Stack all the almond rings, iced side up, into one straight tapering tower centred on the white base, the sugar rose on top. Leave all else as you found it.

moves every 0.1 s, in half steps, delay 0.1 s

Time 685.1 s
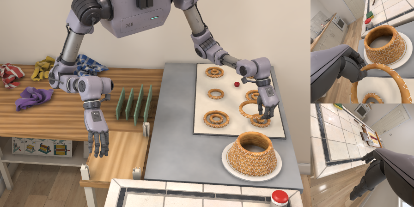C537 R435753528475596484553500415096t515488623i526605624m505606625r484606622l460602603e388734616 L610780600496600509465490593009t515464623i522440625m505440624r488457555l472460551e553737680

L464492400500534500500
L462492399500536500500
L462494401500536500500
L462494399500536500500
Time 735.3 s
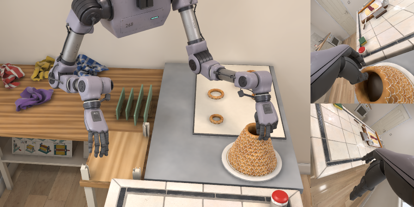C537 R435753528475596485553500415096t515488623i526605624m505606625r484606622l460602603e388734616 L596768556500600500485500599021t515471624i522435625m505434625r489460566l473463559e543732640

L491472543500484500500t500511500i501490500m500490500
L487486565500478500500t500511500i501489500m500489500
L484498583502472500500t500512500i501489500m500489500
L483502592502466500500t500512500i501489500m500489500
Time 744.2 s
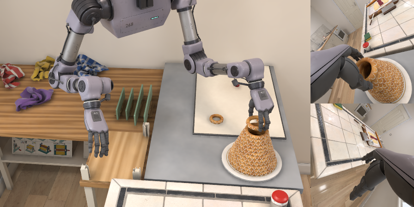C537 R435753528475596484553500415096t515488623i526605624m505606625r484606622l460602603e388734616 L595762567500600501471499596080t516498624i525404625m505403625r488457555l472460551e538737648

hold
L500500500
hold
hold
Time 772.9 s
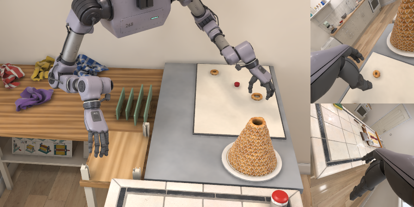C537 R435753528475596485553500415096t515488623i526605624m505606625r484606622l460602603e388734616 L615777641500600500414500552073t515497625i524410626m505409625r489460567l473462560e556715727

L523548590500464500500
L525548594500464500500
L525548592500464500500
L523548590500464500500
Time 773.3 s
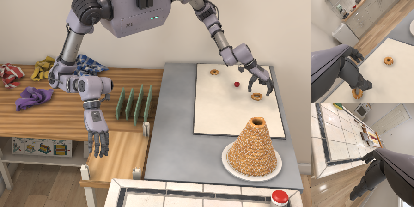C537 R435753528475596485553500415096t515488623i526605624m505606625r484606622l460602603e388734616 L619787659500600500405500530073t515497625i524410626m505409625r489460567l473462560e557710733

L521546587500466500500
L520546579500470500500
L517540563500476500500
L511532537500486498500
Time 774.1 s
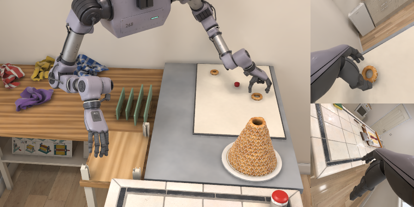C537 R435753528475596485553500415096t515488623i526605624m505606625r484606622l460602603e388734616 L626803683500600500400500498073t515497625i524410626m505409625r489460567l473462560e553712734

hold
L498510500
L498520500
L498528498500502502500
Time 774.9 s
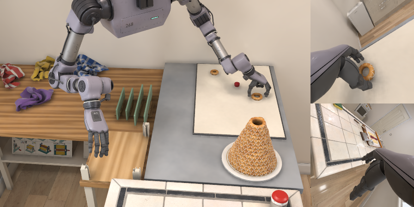C537 R435753528475596485553500415096t515488623i526605624m505606625r484606622l460602603e388734616 L625810683500600500400500498073t515497625i524410626m505409625r489460567l473462560e549718728

hold
hold
Lt500499500i500501500m500502500
Lt500496500i500504500m500505500
hold
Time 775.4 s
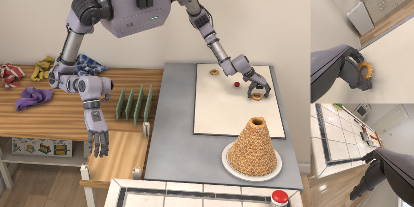C537 R435753528475596485553500415096t515488623i526605624m505606625r484606622l460602603e388734616 L625811683500600500400500499070t515496625i524411626m505411625r489460567l473462560e549719728

Lt500496500i500504500m500505500
Lt500496500i500504500m500505500
Li500504500m500505500
Lt500496500i500504500m500505500
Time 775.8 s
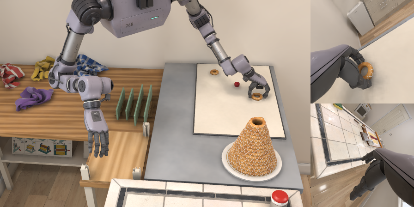C537 R435753528475596485553500415096t515488623i526605624m505606625r484606622l460602603e388734616 L625811683500600500400500498059t515491625i524416626m505417625r489460567l473462560e549719728

Lt500496500i500504500m500505500
Lt500496500i500505500m500505500
Lt500501500i500505500m500501500
Li500505500m500499500
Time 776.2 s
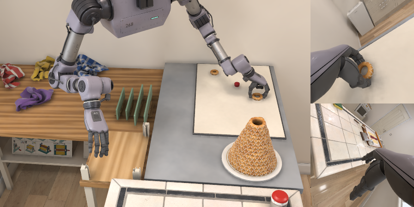C537 R435753528475596485553500415096t515488623i526605624m505606625r484606622l460602603e388734616 L625811683500600500400500498054t515490625i523420626m505421626r489460567l473462560e549719728

Lt500497500i500501500m500502500r500500499l500500499
Lt500490499i500501499m500504499r500500498l500500498
Lt501485499i500503500m500506499r500500497l500500497
Lt501487499i500505500r500500497
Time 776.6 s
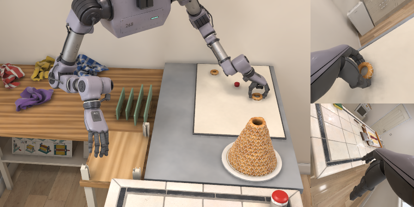C537 R435753528475596485553500415096t515488623i526605624m505606625r484606622l460602603e388734616 L625811683500600500400500498053t515489624i523421625m505421625r489460565l473462559e549719728

Lt501488499i499507499m500508498r500500497l500500497
Lr500500497
Lr500500497l500500498
Lr500500497l500500498
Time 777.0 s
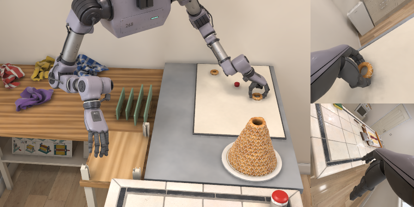C537 R435753528475596485553500415096t515488623i526605624m505606625r484606622l460602603e388734616 L625811683500600500400500498050t515488624i523423625m505422625r489460561l473462555e549719728

L500498500
L500488500t501488499m500506499r500499497l500499498
L500474500
L501454492
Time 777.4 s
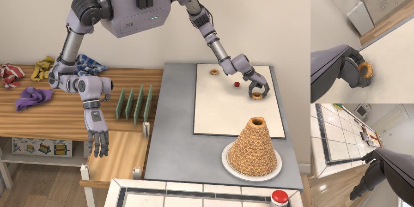C537 R435753528475596485553500415096t515488623i526605624m505606625r484606622l460602603e388734616 L625809683500600500400500498050t515488624i523423625m505423625r488459558l473462553e549718729

L502442480r500499499l500499498
L505444458
L505450435
L508452417
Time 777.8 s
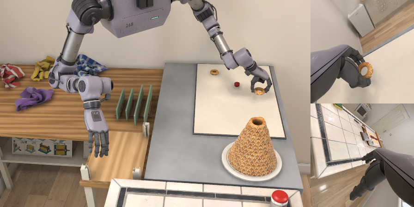C537 R435753528475596485553500415096t515488623i526605624m505606625r484606622l460602603e388734616 L626796674500600500400500498050t515488624i523423625m505423625r488458556l472461551e555712732

L509456409
L508456403
L506456403
L508456403
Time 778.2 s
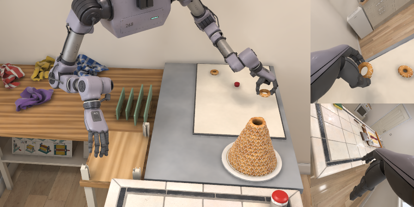C537 R435753528475596485553500415096t515488623i526605624m505606625r484606622l460602603e388734616 L628786654500600500400500498050t515488624i523423625m505423625r488458556l472461551e555722719

L508456403
L509456405
L509456405
L509456405
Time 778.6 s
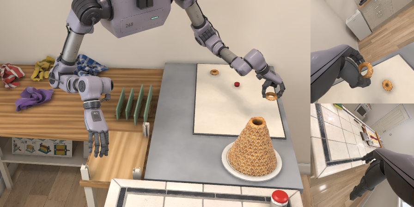C537 R435753528475596485553500415096t515488623i526605624m505606625r484606622l460602603e388734616 L630777633500600500400500499050t515488624i523423625m505423625r488458556l472461551e554733698

L509456405
L508456403
L508456403
L507456407
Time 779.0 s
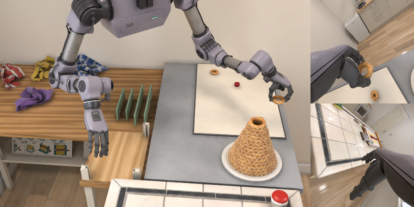C537 R435753528475596484553500415096t515488623i526605624m505606625r484606622l460602603e388734616 L631767612499600500400499499050t515488624i523423625m505423625r488458556l472461551e554736672

L507456407
L509458407
L509456405
L507460413
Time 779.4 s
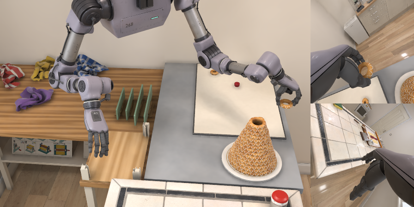C537 R435753528475596484553500415096t515488623i526605624m505606625r484606622l460602603e388734616 L633757592499600500400499498050t515488624i523423625m505423625r488458556l472461551e555732649

L506464421
L506474445
L503484468
L501494488
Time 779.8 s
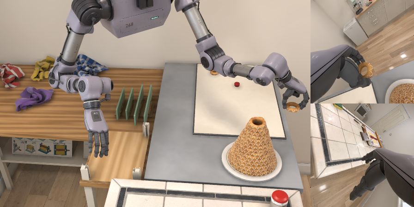C537 R435753528475596485553500415096t515488623i526605624m505606625r484606622l460602603e388734616 L634751579500600500400500499050t515488624i523423625m505423625r488458556l472461551e556725636

L500500496
L500500500
hold
B499499500
B498491500
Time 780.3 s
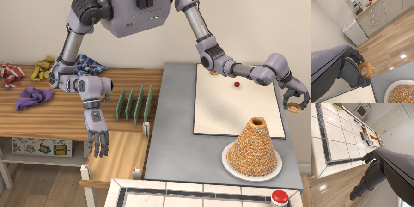C537 R435753528475596485553500415096t515488623i526605624m505606625r484606622l460602603e388734616 L634751578500600500400500499050t515488624i523423625m505423625r488458556l472461551e556725636

B495478500
B491464500
B488453500
B487447500
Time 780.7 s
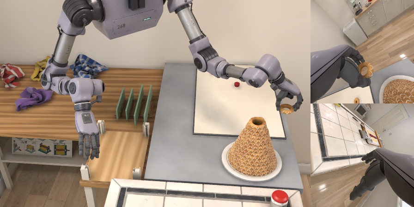C537 R424753524475596485553500415096t515488623i526605624m505606625r484606622l460602603e380734614 L623751575500600500400500499050t515488624i523423625m505423625r488458556l472461551e547725633

B487444501
B488449501
B489457500
B492468500
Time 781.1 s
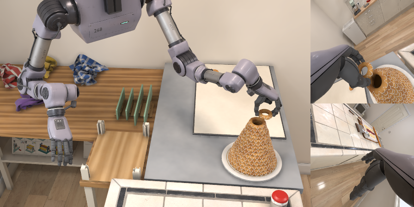C537 R402753517475596485553500415096t515488623i526605624m505606625r484606622l460602603e357734606 L601751568500600500400500498050t515488624i523423625m505423625r488458556l472461551e525725626

B496483500
hold
hold
hold
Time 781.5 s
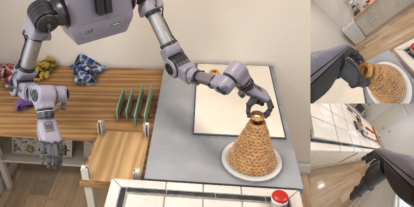C537 R395753515475596485553500415096t515488623i526605624m505606625r484606622l460602603e348734603 L594751566500600500400500498050t515488624i523423625m505423625r488458556l472461551e516725623

hold
hold
L502506500
L502514498
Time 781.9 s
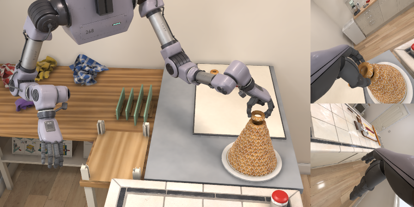C537 R396753515475596485553500415096t515488623i526605624m505606625r484606622l460602603e348734603 L595751566500600500400500498050t515488624i523423625m505423625r488458556l472461551e516725623

L502520498
L500522498
L500520498
L500514498t500491499i500504500m500504499r500499499l500499500
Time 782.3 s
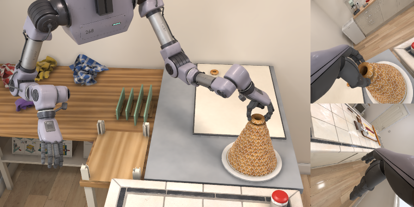C537 R396753515475596485553500415096t515488623i526605624m505606625r484606622l460602603e348734603 L595756565500600500400500498050t515488624i523423625m505423625r488458556l472461551e516725623

L500508500t500497500i500501500m500501500r500499500
Lt500501500i500499500m500499500r500501500l500501500
Lr500501501l500501500
Lt500501500i500499500m500499500
Li500499500m500499500
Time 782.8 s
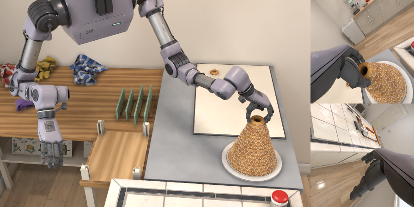C537 R396753515475596485553500415096t515488623i526605624m505606625r484606622l460602603e348734603 L595757565500600500400500498054t515490624i523421625m505421625r488458557l472461551e515726623

Lt500503500i500497500m500497500
Lt500506500i501493500m500491500r500501502l500501502
Lt500507500i501491500m500490500r500501505l500501505
Lt500504500m500493500r500501505l500502505
Lt500501500m500498500r500501506l500501505
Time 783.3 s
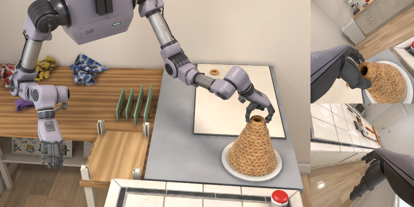C537 R396753515475596485553500415096t515488623i526605624m505606625r484606622l460602603e348734603 L595757565500600500400500498066t515495625i524415625m505413625r488459559l473462553e515726623

Lt500499500l500500504
Lr500500503
Lr500500502
hold
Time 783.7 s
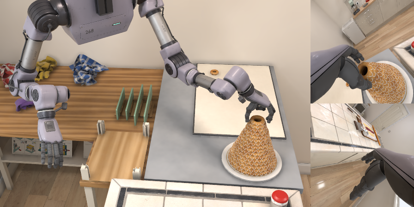C537 R396753515475596485553500415096t515488623i526605624m505606625r484606622l460602603e348734603 L595757565500600500400500498069t515496625i524411625m505411625r489460566l473462559e515726623

hold
hold
hold
L502500500
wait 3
L500486500
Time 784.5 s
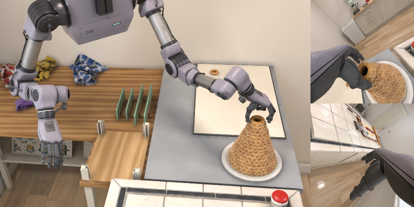C537 R396753515475596485553500415096t515488623i526605624m505606625r484606622l460602603e348734603 L595757565500600500400500498069t515496625i524411625m505411625r489460566l473462559e516726623

L502472502t500499500i500502500m500502500
L503462508500498500500i500501500m500501500
L504460520500494500500t500495500i500503500m500503500r500500499l500500499
L507472540500488500500t500499500m500501500r500499500l500500501
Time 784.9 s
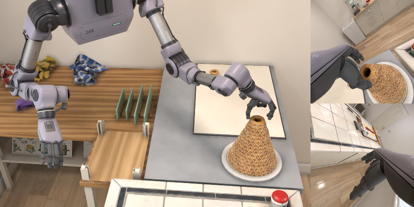C537 R396753515475596485553500415096t515488623i526605624m505606625r484606622l460602603e348734603 L595752566500600500400500498068t515495625i524412625m505412625r489460566l473462559e516725623

L513488561500484500500r500500501
L515502583500478500500t500495500i500503500m500503500r500500499l500500499
L516510597502472500500t500499500i500500501m500501500r500501500l500501500
L514518605502470500500i500499500l500501500
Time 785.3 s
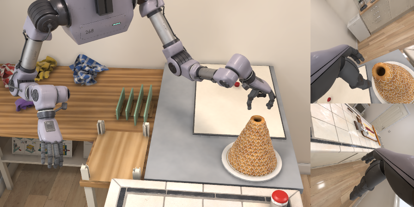C537 R396753515475596485553500415096t515488623i526605624m505606625r484606622l460602603e348734603 L598749578500600499401500486063t515493625i524415625m505414625r489460566l473462560e519727631

L512522605500470500500i500499500r500500501l500500501
L510528606500470500500
L510530604500470500500
L508530600500472500500
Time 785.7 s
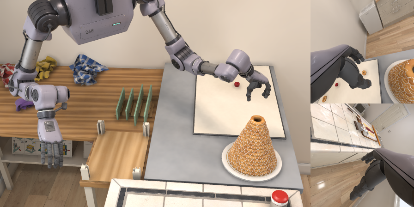C537 R396753515475596485553500415096t515488623i526605624m505606625r484606622l460602603e348734603 L601754604500600500408500461062t515492625i524414625m505415625r489460566l473463560e524731654

L504530600502472502500
L500532604502470502500
L500532604500470500500
L500532602500470500500
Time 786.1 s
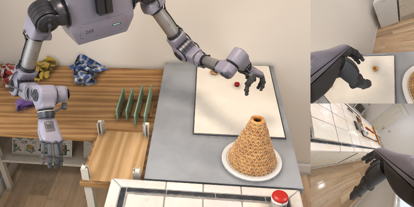C537 R396753515475596485553500415096t515488623i526605624m505606625r484606622l460602603e348734603 L601760623500600500417500444062t515492625i524414625m505415625r489460566l473463560e527730669

L498532602500470500500
L496530601500472500500
L494530603500472502500
L494530603500470502500
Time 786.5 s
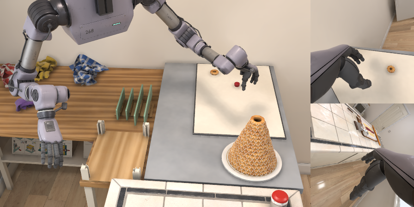C537 R396753515475596485553500415096t515488623i526605624m505606625r484606622l460602603e348734603 L601767646501600500431500428063t515492625i524414625m505414625r489460566l473463560e530722690

L492530599500470500500
L486532601502470500500
L484530604500472500500
L484530602500472500500
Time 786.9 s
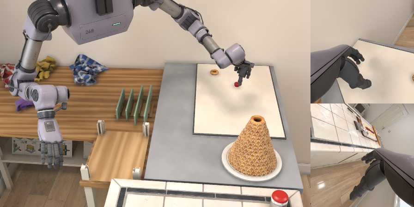C537 R396753515475596485553500415096t515488623i526605624m505606625r484606622l460602603e348734603 L599774668500600500449500414063t515492625i524414625m505414625r489460566l473463560e533708708

L482530602500470500500
L480530598500470502500
L480530600500470502500
L478530598500472500500
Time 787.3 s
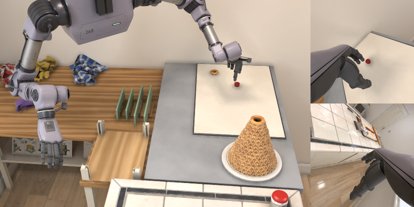C537 R396753515475596485553500415096t515488623i526605624m505606625r484606622l460602603e348734603 L595781690500600500469500405063t515492625i524414625m505414625r489460566l473463560e539690718

L474530598500472500500
L470530601500470502500
L470528599502470502500
L467530597502472500500
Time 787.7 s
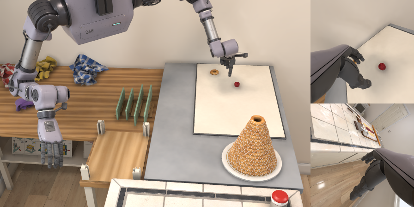C537 R396753515475596485553500415096t515488623i526605624m505606625r484606622l460602603e348734603 L589788712500600499491499400063t515492625i524414625m505414625r489460566l473463560e541680720

L465532597500472500500
L465530597500472500500
L465530595500472500500
L470530583500476500500
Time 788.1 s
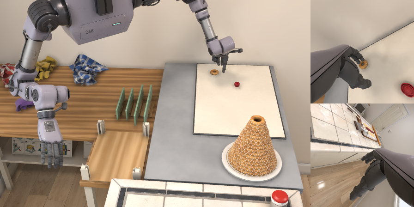C537 R396753515475596485553500415096t515488623i526605624m505606625r484606622l460602603e348734603 L582794733500600500512500401063t515492625i524414625m505414625r489460566l473463560e535682725

L477528566502480500500
L485526539502488500500
L493520517500494500500
L498512504500498500500
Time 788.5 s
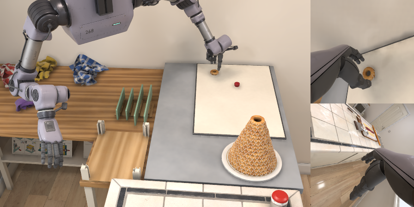C537 R396753515475596485553500415096t515488623i526605624m505606625r484606622l460602603e348734603 L577801747500600500527500404063t515492625i524414625m505414625r489460566l473463560e528691726

hold
hold
hold
L498510500
